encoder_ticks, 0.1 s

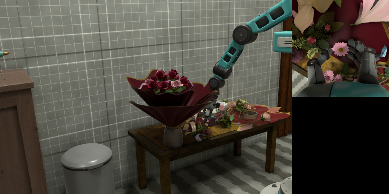R joints -22 113 45 -6 8 66, 522 231 40, 20 18 -96, 73 -68 2, 40, tips 0 -27 122, 19 24 123, 0 28 123, -19 24 123. Camera -714 1235 604, 86 -43 -25, -46 -89 -6
1802,3328,2557,1984,2141,2799,40,0,-27,122,19,24,123,0,28,123,-19,24,123

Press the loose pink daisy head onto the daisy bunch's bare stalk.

1803,3277,2638,1984,2119,2790,25,0,-26,122,19,25,123,0,25,123,-19,25,123
